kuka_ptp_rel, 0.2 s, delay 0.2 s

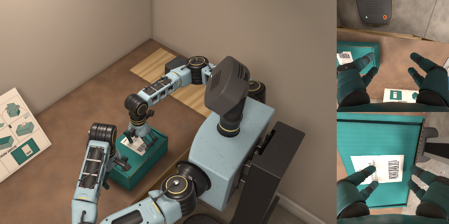R joints 77 21 -87 100 81 -91 -101, 405 -13 128, -7 0 -100, -100 1 7, 65, tips 19 -42 125, 19 40 124, -19 40 123, -19 -40 124. L joints 80 69 -65 133 98 -104 -25, 347 229 255, 0 0 -100, 0 100 0, 70, tips 19 43 129, 19 -43 129, -19 -43 129, -19 43 129. Torso joints 703. Base. Camera -171 674 1311, 37 -56 -74, -83 -56 2

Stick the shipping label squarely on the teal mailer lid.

R: PTP_REL {A1 0.29, A2 -0.08, A3 -0.23, A4 -0.68, A5 -1.28, A6 0.51, A7 -0.08}
R: GRIP(64.2)
L: GRIP(70.3)
